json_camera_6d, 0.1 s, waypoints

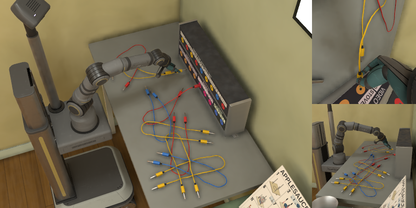R 113 -175 2112, 78 42 45, -30 -38 87, 3, tips 13 28 104, 13 49 105, 5 38 53. Base. Camera 1580, -2 -64 -77
{"arm": {"position": [0.113, -0.175, 2.112], "rotation": [-0.545, 0.820, 0.176, -0.296, -0.385, 0.874], "gripper": 0.003, "thumb": [0.013, 0.028, 0.104], "index": [0.013, 0.049, 0.105], "middle": [0.005, 0.038, 0.053]}, "base": [0.000, 0.000, 0.000]}

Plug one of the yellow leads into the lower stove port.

{"arm": {"position": [0.116, -0.175, 2.114], "rotation": [-0.546, 0.816, 0.189, -0.288, -0.395, 0.872], "gripper": 0.000, "thumb": [0.014, 0.042, 0.100], "index": [0.015, 0.036, 0.100], "middle": [0.005, 0.037, 0.053]}, "base": [0.000, 0.000, 0.000]}
